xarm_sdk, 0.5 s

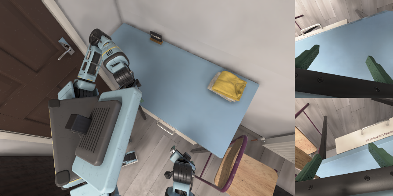R 482 -245 913, 25 24 -94, -46 88 10, 110. L 388 165 999, 18 -2 -98, -1 100 -2, 110. Base. Camera 385 -210 1746, 5 39 -92, 93 -36 -10
right.set_servo_cartesian([482.4, -245.4, 912.6, 174.0, 19.5, -154.4])
right.set_gripper_position(850)
left.set_servo_cartesian([387.7, 165.1, 999.2, -178.9, 10.1, -179.2])
left.set_gripper_position(850)
base.move(0.0, 0.0, 0.0)

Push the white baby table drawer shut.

finish()
